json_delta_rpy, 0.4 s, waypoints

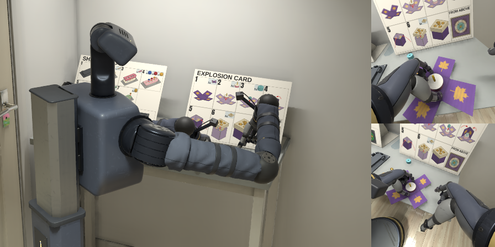R 584 -82 122, -36 23 -90, 84 50 -21, 72, tips 15 -12 123, 15 106 124, 6 44 74, -10 40 66, -21 39 60. L 574 57 20, 30 -30 -90, -75 -66 -4, 40, tips 15 -9 124, 14 -85 125, 6 -44 70, -10 -40 63, -21 -39 57. Base. Camera -809 -1343 921, 62 70 -36, 76 -65 4

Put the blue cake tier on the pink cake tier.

{"right": {"thumb": {"thumb_x": -0.2, "thumb_y": 0.3, "thumb_z": 0.1}, "index": {"index_x": 0.3, "index_y": 0.1, "index_z": 0.5}, "middle": {"middle_x": 0.2, "middle_y": -0.2, "middle_z": 0.7}, "ring": {"ring_x": 0.0, "ring_y": 0.1, "ring_z": 0.5}, "little": {"little_x": 0.7, "little_y": -0.2, "little_z": 0.1}}, "left": {"position": {"x": 0.1, "y": 0.0, "z": 2.5}, "thumb": {"thumb_x": 0.1, "thumb_y": 0.8, "thumb_z": 0.0}, "index": {"index_x": 1.0, "index_y": 0.0, "index_z": 0.0}, "middle": {"middle_x": 0.0, "middle_y": 0.2, "middle_z": 4.0}, "ring": {"ring_x": 0.0, "ring_y": 0.2, "ring_z": 2.9}, "little": {"little_x": 0.8, "little_y": 0.0, "little_z": 2.7}}}
